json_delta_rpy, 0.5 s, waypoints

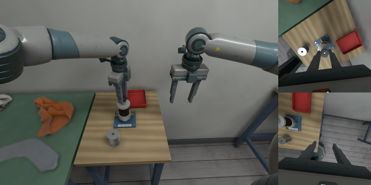R 473 -375 215, 0 1 -100, -34 -94 -1, 72. L 630 -147 170, 0 0 -100, 75 -66 0, 36. Base. Head -22 39. Camera 135 -36 622, 71 -29 -64, -38 -93 0

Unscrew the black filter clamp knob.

{"right": {"position": {"x": 0.1, "y": 0.0, "z": 0.1}}, "left": {"position": {"x": -1.0, "y": -0.4, "z": 0.0}, "rotation": {"roll": 0.1, "pitch": 0.0, "yaw": 56.8}, "grip": 0.20}}
